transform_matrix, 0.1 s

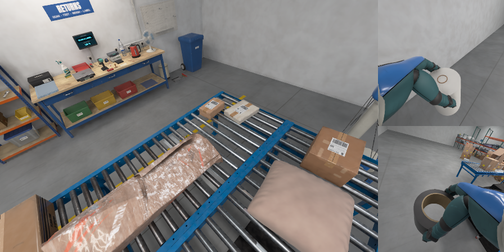R 563 -245 1245, 28 31 -91, 74 -67 0, 96, tips 16 -14 121, 21 111 120, 4 107 125. L 524 417 1322, 51 -15 -85, -40 -91 -8, 88, tips 15 0 125, 21 -108 123, 4 -98 126. Base. Camera -319 -2083 2012, -59 41 -69, 65 75 -10
right matrix: 0.612 0.738 0.284 0.563 0.668 -0.675 0.314 -0.245 0.424 -0.003 -0.906 1.245; gripper: 0.096; thumb: 0.016 -0.014 0.121; index: 0.021 0.111 0.120; middle: 0.004 0.107 0.125
left matrix: 0.761 -0.404 0.508 0.524 -0.385 -0.911 -0.147 0.417 0.522 -0.084 -0.849 1.322; gripper: 0.088; thumb: 0.015 0.000 0.125; index: 0.021 -0.108 0.123; middle: 0.004 -0.098 0.126
base: 0.000 0.000 0.000

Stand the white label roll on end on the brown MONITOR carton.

right matrix: 0.611 0.738 0.286 0.561 0.668 -0.675 0.314 -0.244 0.425 -0.001 -0.905 1.247; gripper: 0.094; thumb: 0.016 0.000 0.124; index: 0.020 0.097 0.124; middle: 0.004 0.095 0.126
left matrix: 0.760 -0.403 0.510 0.522 -0.385 -0.911 -0.147 0.418 0.524 -0.085 -0.847 1.323; gripper: 0.073; thumb: 0.018 -0.039 0.122; index: 0.021 -0.093 0.127; middle: 0.005 -0.086 0.125
base: 0.010 -0.001 0.000
